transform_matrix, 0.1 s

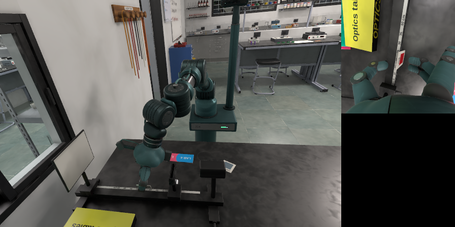R 809 -211 961, 25 -28 -93, -96 -21 -19, 45, tips 0 -32 129, 35 102 130, 12 30 130, -12 31 131, -35 102 129. Camera 1201 -7 1437, -86 -19 -47, -17 98 -9
matrix: 0.137 -0.959 0.247 0.809 -0.938 -0.206 -0.280 -0.211 0.319 -0.193 -0.928 0.961; gripper: 0.045; thumb: 0.000 -0.032 0.129; index: 0.035 0.102 0.130; middle: 0.012 0.030 0.130; ring: -0.012 0.031 0.131; little: -0.035 0.102 0.129

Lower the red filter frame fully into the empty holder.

matrix: 0.141 -0.962 0.235 0.809 -0.937 -0.206 -0.281 -0.212 0.318 -0.181 -0.931 0.953; gripper: 0.040; thumb: 0.000 -0.028 0.129; middle: 0.012 0.027 0.131; ring: -0.012 0.028 0.131
